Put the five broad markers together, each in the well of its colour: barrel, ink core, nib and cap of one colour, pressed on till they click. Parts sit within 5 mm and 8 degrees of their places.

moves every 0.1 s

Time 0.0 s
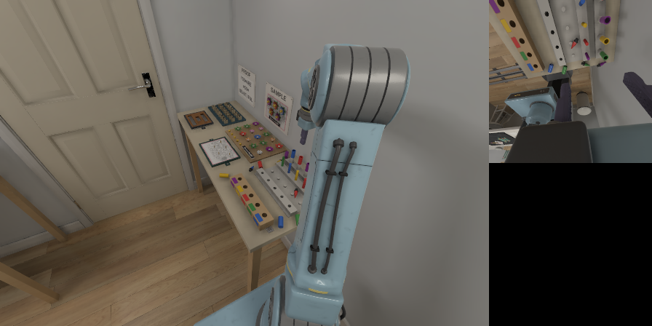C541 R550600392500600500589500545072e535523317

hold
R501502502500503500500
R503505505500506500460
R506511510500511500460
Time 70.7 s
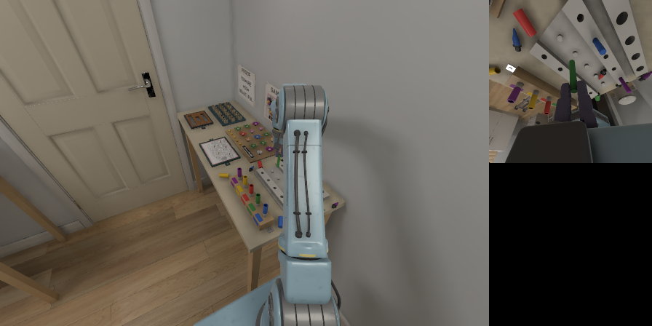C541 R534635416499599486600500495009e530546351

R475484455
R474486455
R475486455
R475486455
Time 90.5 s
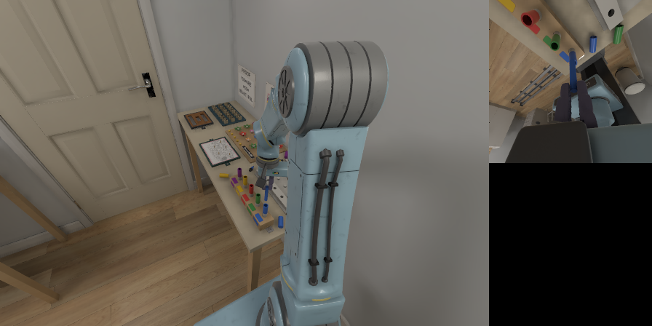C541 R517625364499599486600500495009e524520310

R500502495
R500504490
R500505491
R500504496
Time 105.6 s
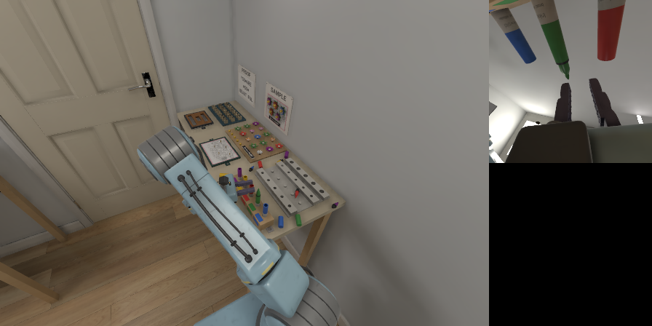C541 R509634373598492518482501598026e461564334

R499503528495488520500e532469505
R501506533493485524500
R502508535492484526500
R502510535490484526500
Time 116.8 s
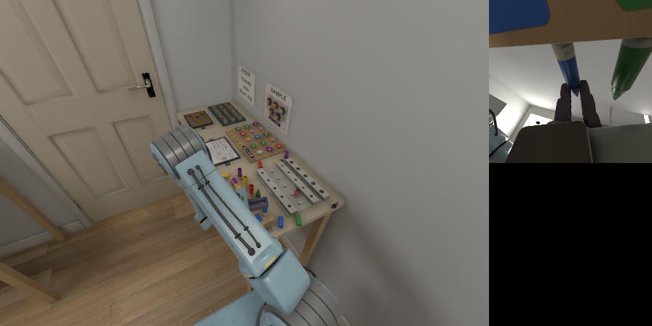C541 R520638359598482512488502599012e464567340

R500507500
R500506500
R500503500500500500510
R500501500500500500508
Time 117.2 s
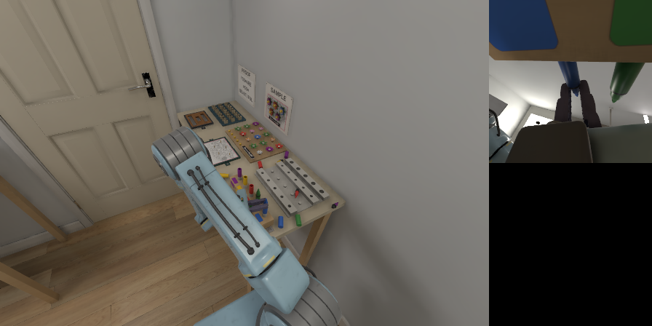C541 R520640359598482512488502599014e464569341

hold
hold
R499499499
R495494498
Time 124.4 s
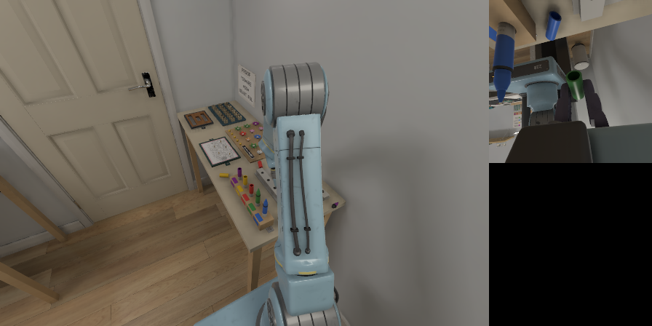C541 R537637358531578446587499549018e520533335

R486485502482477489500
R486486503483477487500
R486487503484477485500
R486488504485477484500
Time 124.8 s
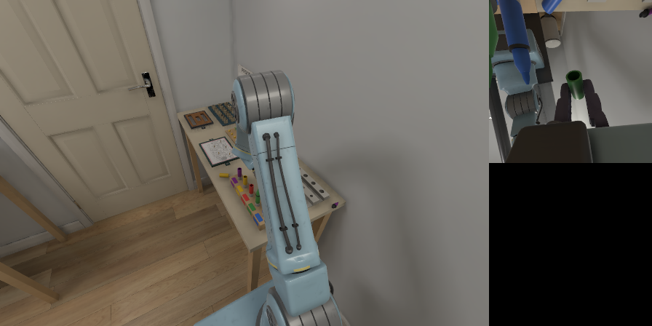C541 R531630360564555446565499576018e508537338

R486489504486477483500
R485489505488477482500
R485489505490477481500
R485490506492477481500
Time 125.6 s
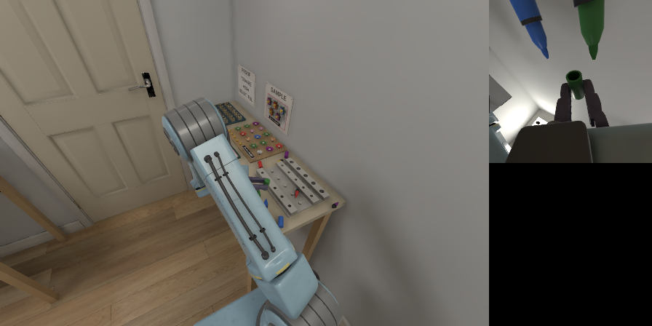C541 R518623365600496498502500600018e477549334

R487502505500484485500
R491505503501489490500
R495507502500494494500
R498506501
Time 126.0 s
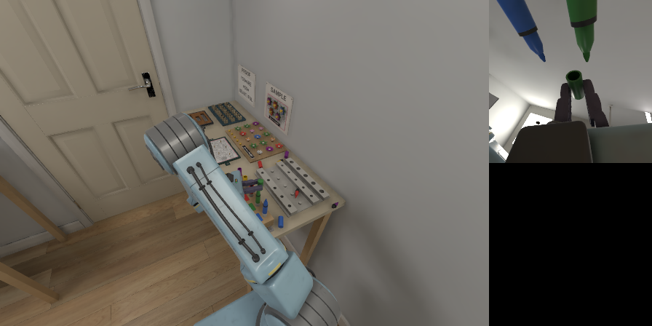C541 R515625366598483512488500599018e467556332

R499505500500499499500
hold
hold
hold
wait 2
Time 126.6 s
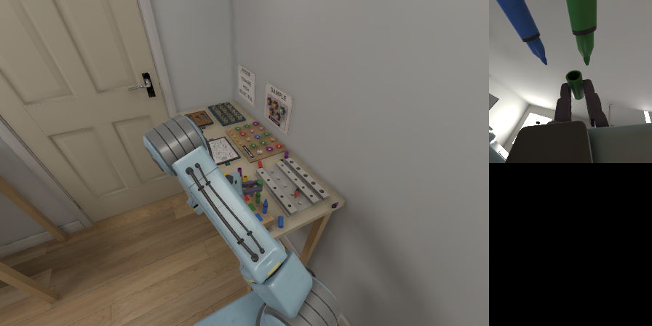C541 R515625366598483512488500599018e466557333

R500503506
R499507512e501508510
R498512511
R499516506
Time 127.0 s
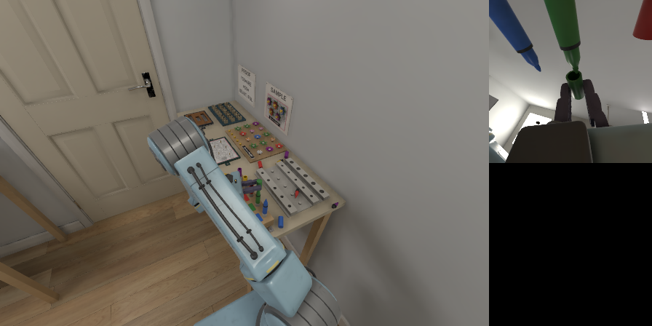C541 R514629369598483512488500599018e466561336

R500516502
R500513501
R500509500
R500507500
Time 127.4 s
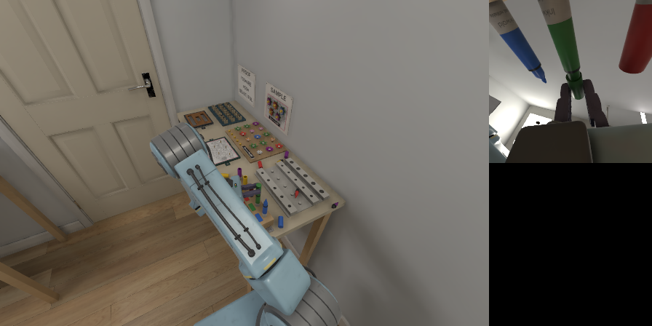C541 R514634370598483512488500599018e465565339

R500507500
R500507500
R500506500
R500506500
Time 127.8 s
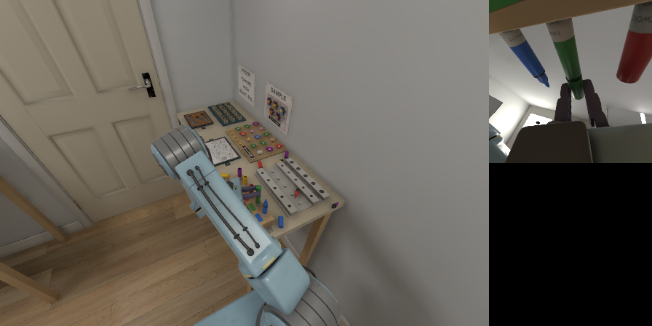C541 R514637370598482512488500599018e464568340

R499509500
R498511501
R498510501
R498508501
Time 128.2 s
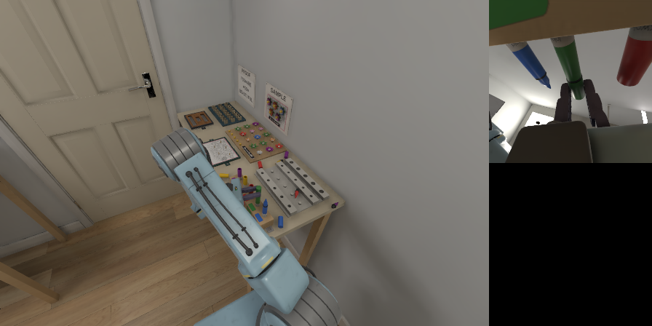C541 R514638370597481511488498599018e463570341

R499503501
R499498501
R500494501
R500491500
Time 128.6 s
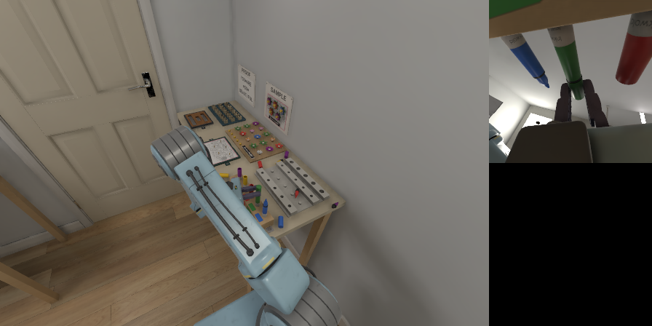C541 R514636370598482512488500599018e464567340

hold
R499498500
hold
hold
hold
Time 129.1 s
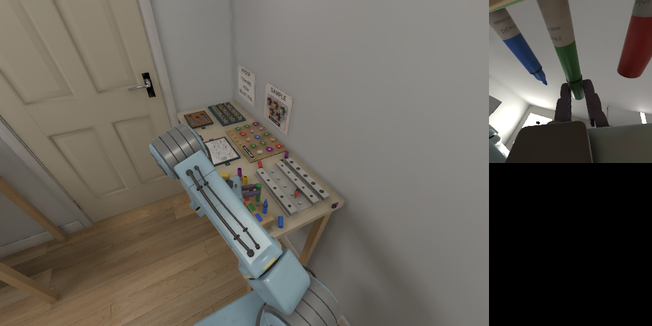C541 R514635370598482512488500599018e464566339

R500505500
R500508499
R499507500
R499503500500500501510
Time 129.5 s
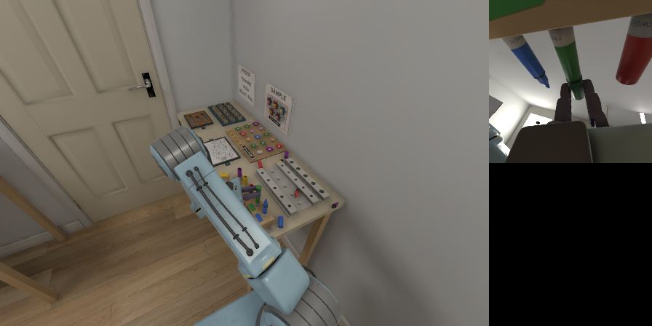C541 R514637370598482512488500599018e464568340

R500502500500500501508
hold
R500500500
R499499500
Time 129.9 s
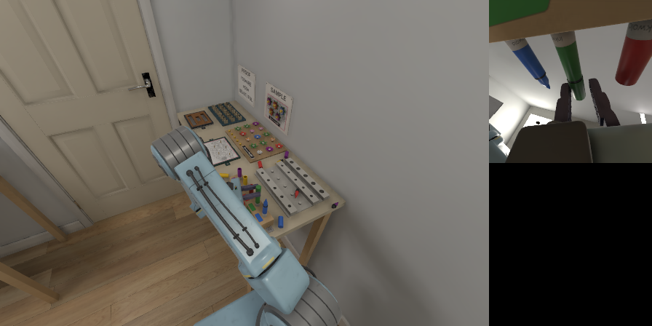C541 R514637370598483512488500599026e464568340

R495493498
R491487496
R488483496500501500500
R487483497500502501500e501486489
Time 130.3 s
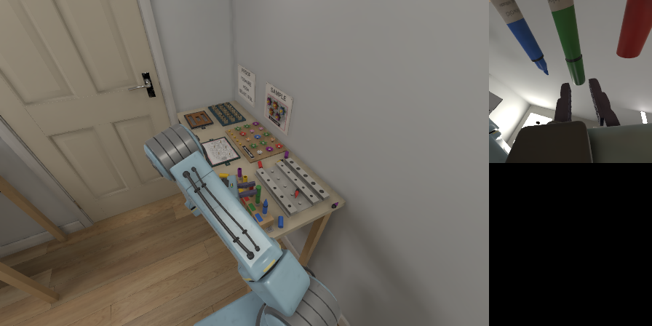C541 R510632369598483511489500599026e463564336

R492486497500506505500
R499489496499511509506
R504492495500516514500
R507493493501521518500
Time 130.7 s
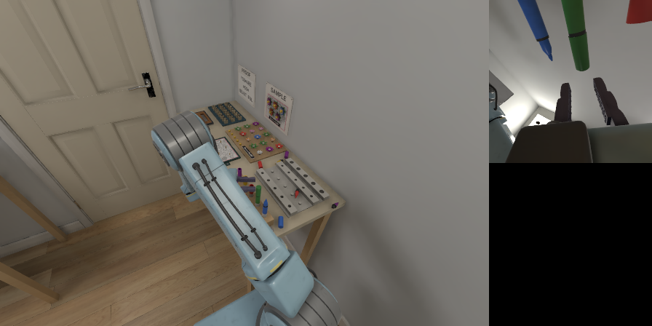C541 R510627367600499493507500600032e470556335

R510494493503523520500
R511495493505524521500
R511496493507524520500
R510497494508524519500
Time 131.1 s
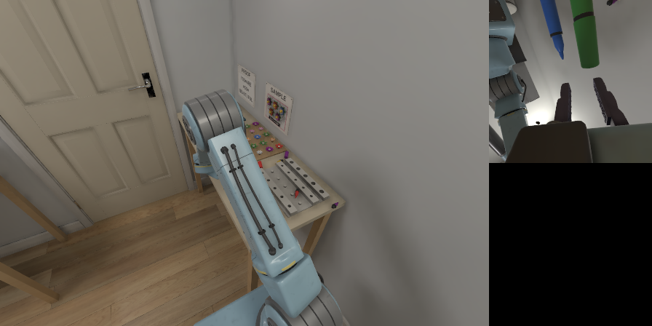C541 R514625364587530460542499591032e485546337

R509498495509524518500
R509498495511524517500
R510498496513524517500
R510498496515524515500
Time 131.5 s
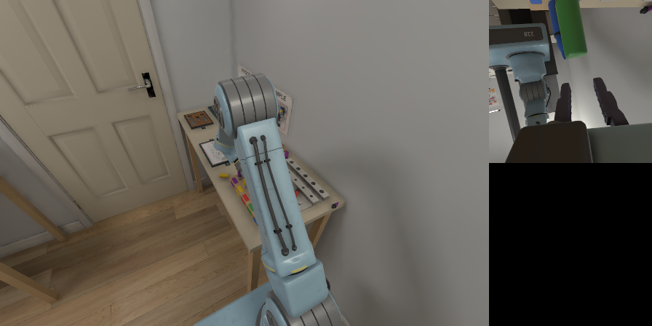C541 R518625362557558442571500570032e500538336

R509500497516524513500
R509501498517524512496
R509504499518524511500
R510506499519523509500
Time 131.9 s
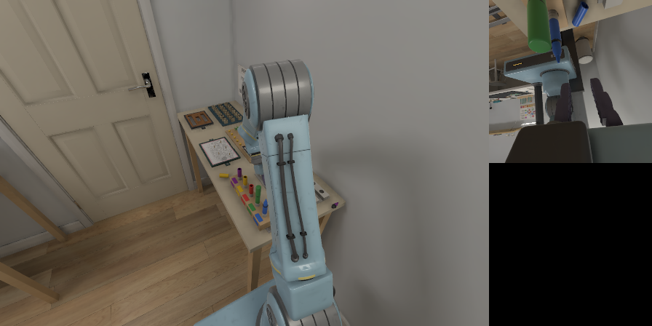C541 R522626361524580445592500540028e513531330

R510510500519523507500
R511515500520524506500
R511522501519523504500
R510528501518521502500
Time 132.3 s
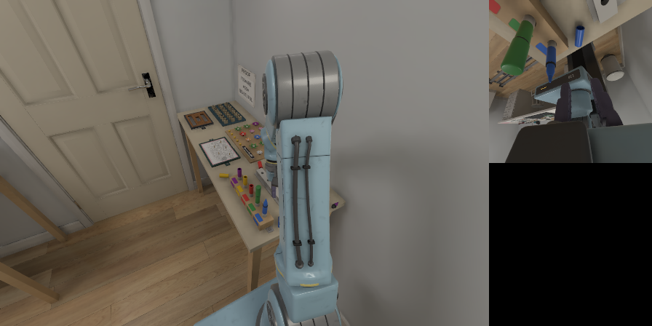C541 R526634361502594466600500506028e520526323

R508535502515517500500
R507539501512513499500
R505542501509509499500
R504539501506505500500
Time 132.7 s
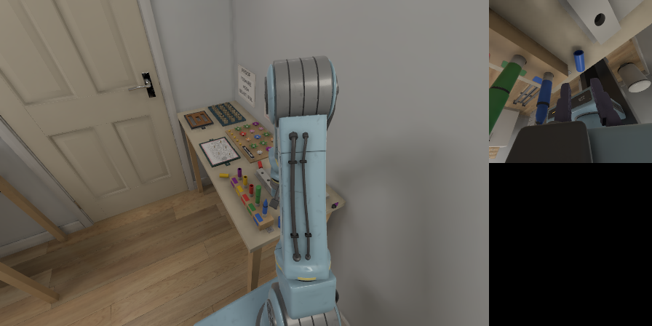C541 R529651361498598481599500488028e521529329

R501529501
R500519501
R500511500
R500506500
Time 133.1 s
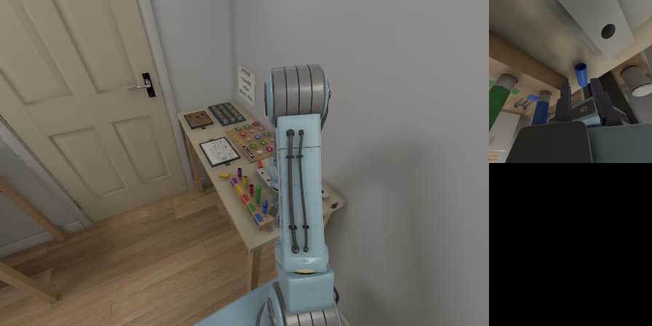C541 R529658361497598482599500487028e522534337

R500502500
hold
hold
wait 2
R502505496500501500500
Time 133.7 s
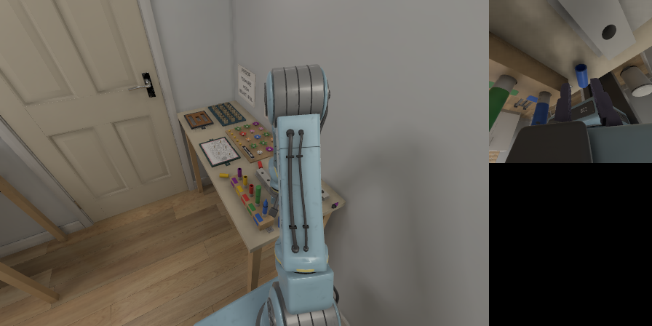C541 R529659361497598483599500487028e522534337

R504510492
R503515493
R501517497
R500514500
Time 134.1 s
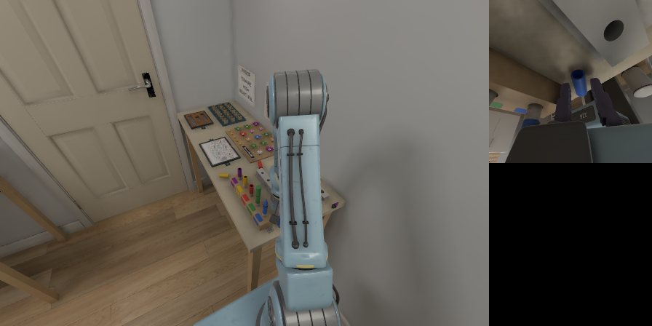C541 R530665359497598482599500486028e523537341

R500508500
R502503500
R503501499
R503500500
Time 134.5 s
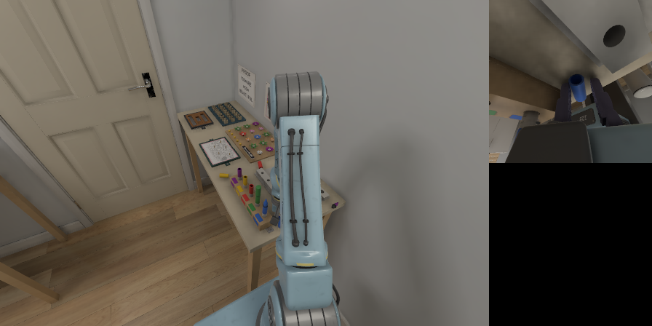C541 R531667359497598482599500486028e524539343

R501500500
hold
R500500500500500500483
hold
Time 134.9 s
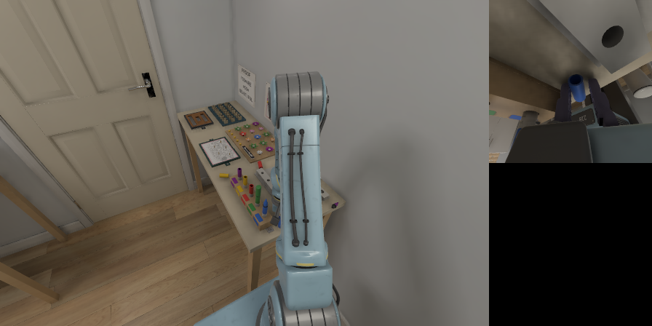C541 R531667359497598483599500486020e524539343

hold
hold
hold
hold
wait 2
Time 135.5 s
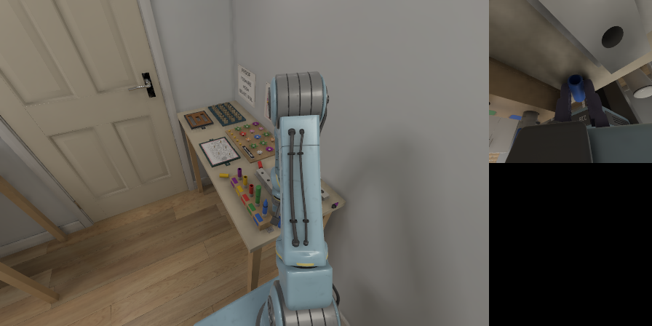C541 R531666359497598483599500486018e524539343

R500492500
R500482499499501500500
R499472498496504500500
R497467498493507501500
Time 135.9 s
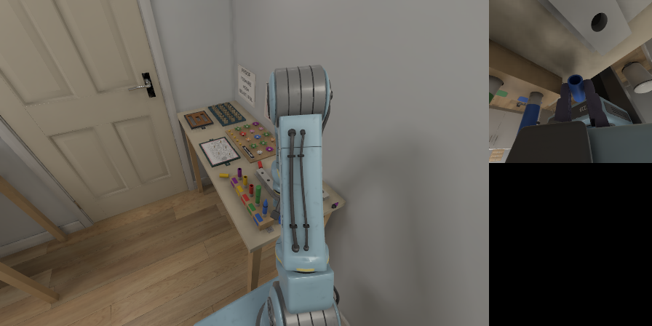C541 R531658358496598479598500482018e523535338

R496466497488511503500
R495468495484515505500
R494471495481519507500
R493475495479521509500
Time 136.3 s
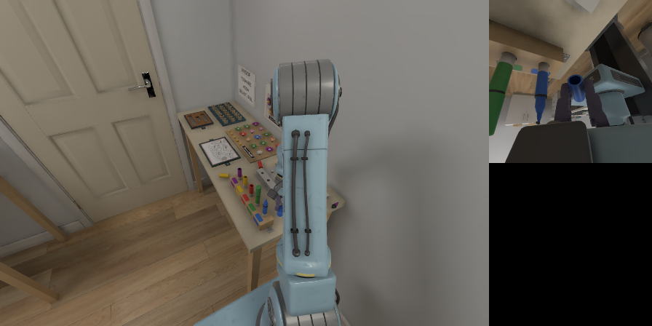C541 R529644357482590459591500459018e524531333

R492480496479521511500
R491484496480521512500
R491486496481522514500
R491488497482522516500
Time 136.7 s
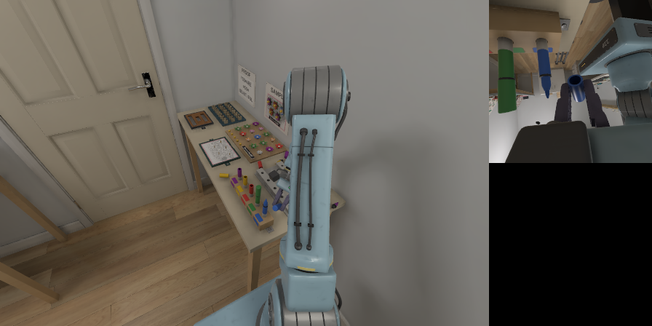C541 R525637355451569447574500433018e530535338

R491488498484522517500
R491489499486521518500
R492490499487521519500
R492490499488521520500
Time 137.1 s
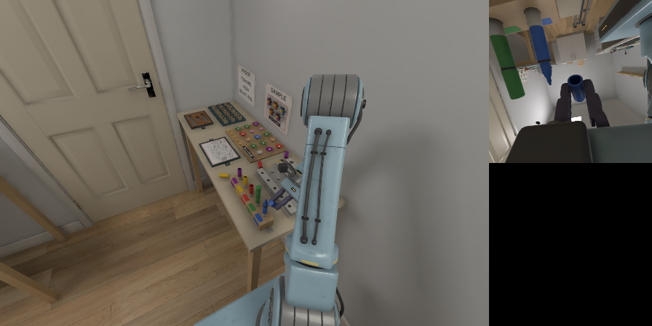C541 R521632354420541455549500413018e540539343

R493490500490521521500
R493490501492521521500
R494491501493522522500
R494491501495521522500
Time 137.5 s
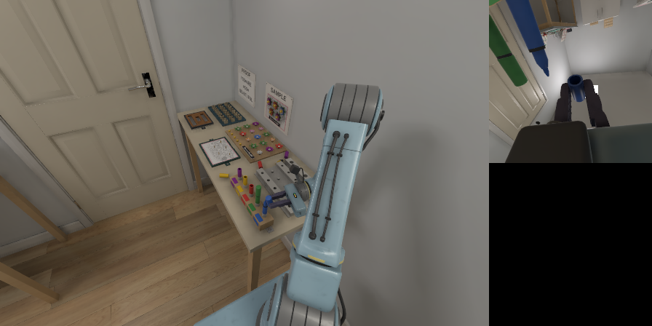C541 R518628355402508482518500402018e553545345

R495493501497519520500
R497496501499516517500
R498499501500511512500
R499501501500507507500
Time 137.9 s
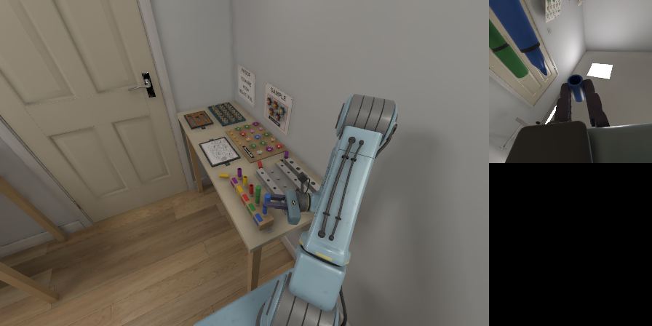C541 R517626355401486502497500400018e563552348

R499502500500504504500
R500502500
R500501500500500501500
hold
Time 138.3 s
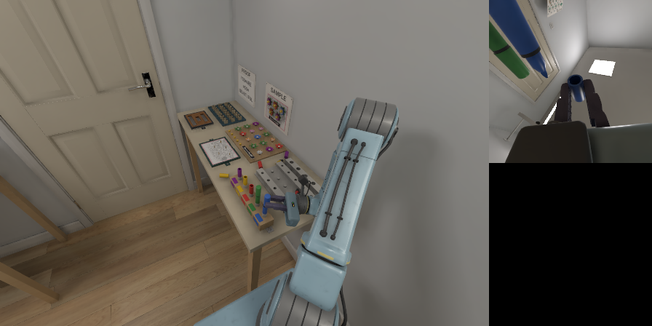C541 R517627355402482505495500400018e566554349

hold
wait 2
R500501506
R501503512
R501505517
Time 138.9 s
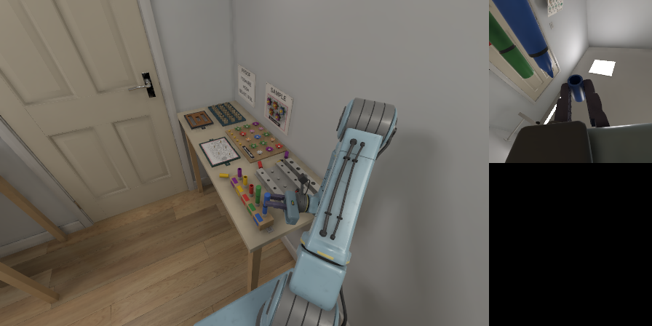C541 R517627358402483505495500400018e566555349

R501508517
R501512512
R501514506
R500513502
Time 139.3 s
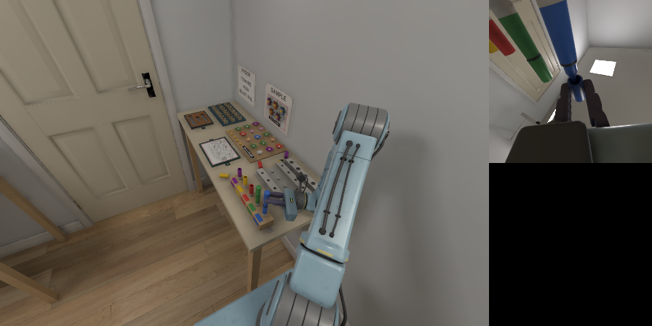C541 R517632363402482505495500400018e566560353

R500510500
R500509500
R500508500
R500507500
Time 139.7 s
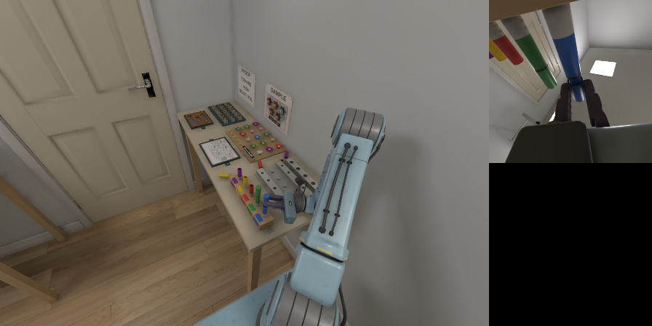C541 R517636363402482505495500400018e567564355

R500506500
R500506500
R500507500
R501508500
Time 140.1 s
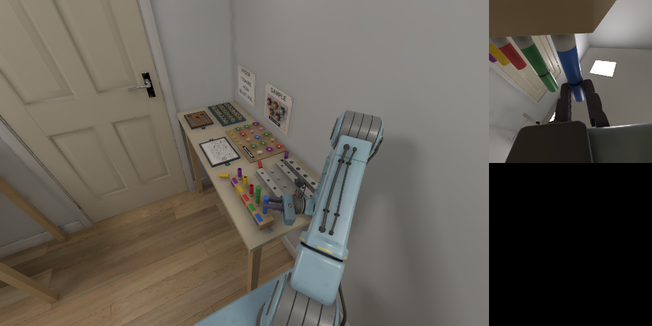C541 R517638363402482505495500400018e567566357

R502510500
hold
hold
R500499500
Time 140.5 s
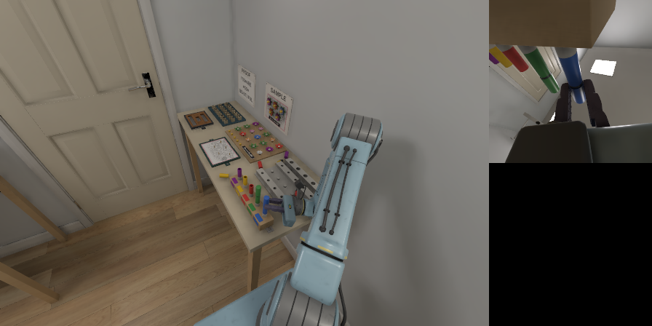C541 R517640363402481505495499400018e568568358

R499494500
R499490500
R500490500
hold
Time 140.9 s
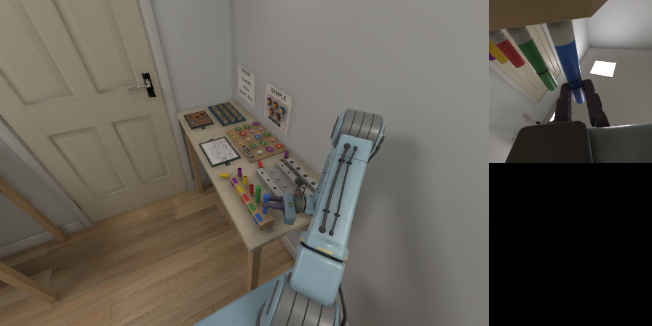C541 R517636363402483505495500400018e567564356

R500498500
hold
hold
hold
R500506500
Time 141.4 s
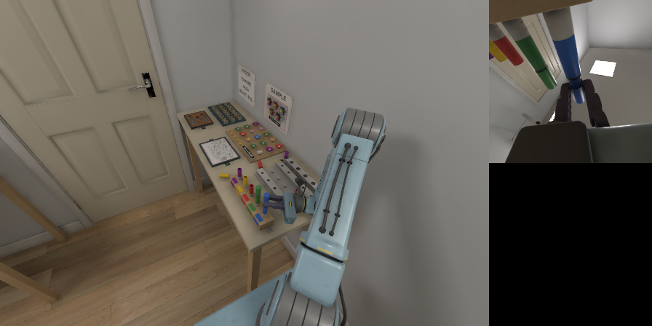C541 R517636363402483505495500400018e567564355

R500511500
R500509500
R500504500500500500510
R500502500500500500508
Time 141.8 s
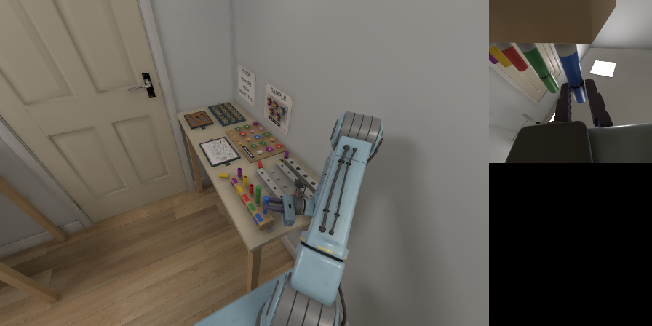C541 R517639363402482505495500400026e568567357

hold
hold
R500499500500500499500
R500495502500500497500
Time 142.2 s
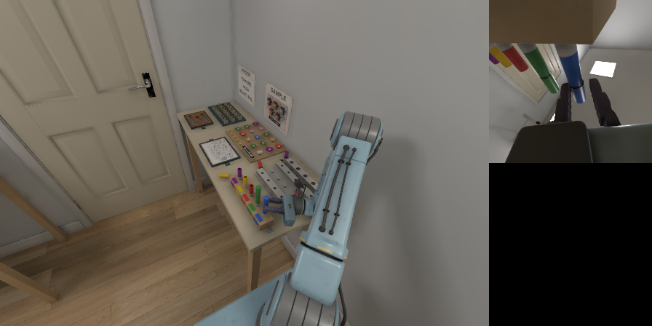C541 R517639363402483505495500400026e567567357

R500489503500500495500
R500481503499500490500
R500477501499500485500
R500479499500500486500
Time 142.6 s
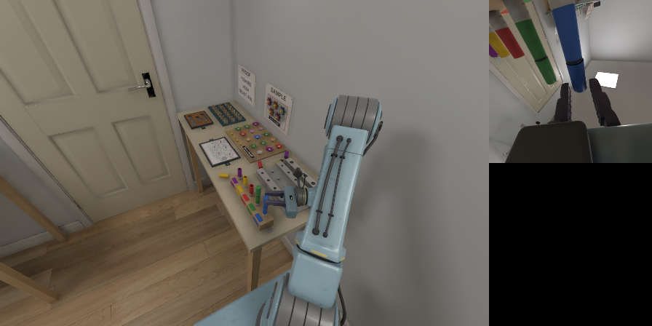C541 R517631364400500505495500400026e559554351

R500484498500500490489
R500492492500501495500
R499498486500500498500e495494495
R500503490
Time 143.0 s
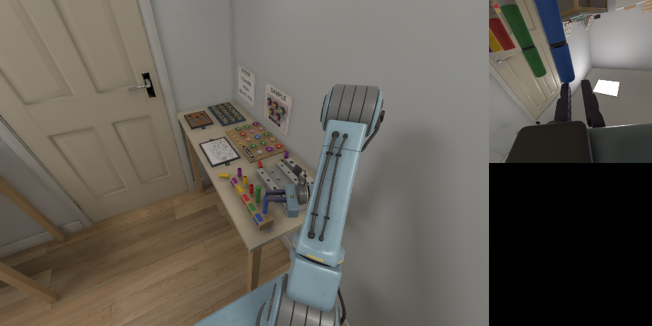C541 R517628360400507505495500400015e553545346

R500506496
R500506500
R500506500
R499505500
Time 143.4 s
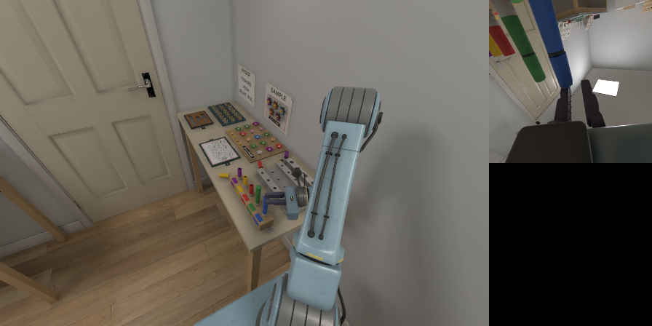C541 R517630360400506505495500400015e553547348

R500507500
hold
hold
hold
R500507501
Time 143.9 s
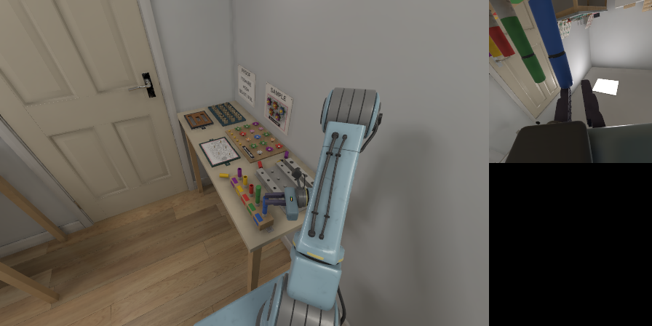C541 R517630360400505505495501400015e554548348

R500508501
hold
hold
R501502500
